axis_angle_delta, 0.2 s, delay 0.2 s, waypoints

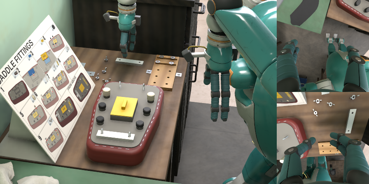R 484 -282 132, 1 0 -100, -28 -96 0, 38, tips 0 -28 145, 12 27 146, -12 27 146. L 300 250 292, 0 0 -100, 0 -100 0, 126, tips 0 75 145, 12 -74 147, -12 -74 147. Base. Camera 543 1144 912, -6 -83 -56, -100 6 1

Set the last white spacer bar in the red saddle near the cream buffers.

right position: -1.1 -9.6 -6.0; rotation: -0.02 0.20 0.98 2.9; gripper: 3.8; thumb: 0.0 0.1 0.0; index: 0.0 0.0 0.0; middle: 0.0 -0.1 0.0
left position: 0.0 0.0 0.0; rotation: 0.70 0.70 0.12 0.2
base: -0.1 0.0 0.0
